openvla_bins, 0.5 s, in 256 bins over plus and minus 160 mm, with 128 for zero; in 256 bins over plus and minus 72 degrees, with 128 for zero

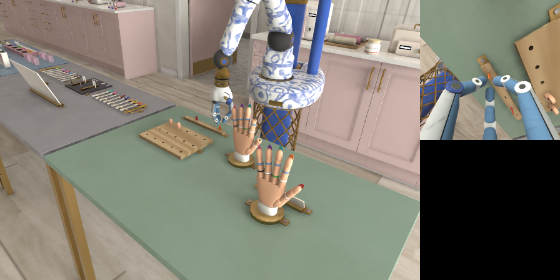R 43 -86 1297, -2 87 49, -98 -12 17, 14, tips 0 -15 146, 13 8 147, -13 7 146. Base. Camera 622, 2 -87 -49

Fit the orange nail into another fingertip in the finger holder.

128 130 129 128 128 128 25 128 128 128 128 128 128 128 128 128 128 128 128
